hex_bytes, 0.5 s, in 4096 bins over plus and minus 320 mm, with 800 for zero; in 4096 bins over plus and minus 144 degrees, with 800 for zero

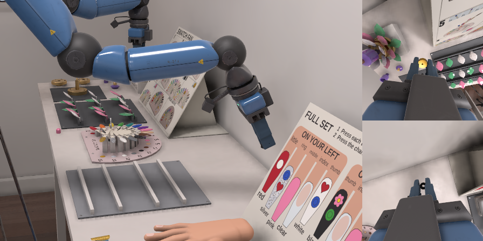R 199 458 1288, 42 90 6, 15 0 -99, 16. L -144 461 2133, 0 100 0, -26 0 -97, 22. Base. Camera 594, 0 31 95, 100 -1 0

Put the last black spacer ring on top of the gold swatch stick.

5F354D70A8248037B4FFF7DB97B809805802687FFF800800800
